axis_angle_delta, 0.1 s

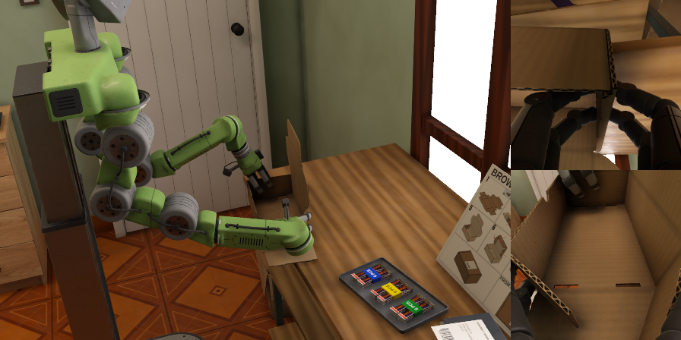R 481 -77 810, 12 90 -41, 99 -14 0, 126, tips 18 -81 141, 18 84 139, -18 81 141, -18 -80 142. L 497 134 824, 42 -6 -91, 14 99 0, 4, tips 18 16 144, 18 -4 141, -18 -3 142, -18 16 144. Base. Camera 39 -1624 1842, 21 86 -46, 96 -28 -8

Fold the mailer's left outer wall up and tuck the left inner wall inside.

right position: 0.0 0.1 -0.1; rotation: 0.81 -0.57 0.09 0.2; thumb: 0.1 -0.1 0.0; index: 0.0 0.0 0.1; middle: 0.0 -1.1 0.4; ring: 0.0 1.0 0.4
left position: 0.0 0.0 0.0; rotation: -0.89 0.07 0.45 0.3; gripper: 0.0; thumb: 0.0 -1.1 -0.4; index: 0.0 1.0 -0.5; middle: 0.0 2.2 -1.5; ring: 0.0 -1.9 -0.7
base: 0.0 0.0 0.0
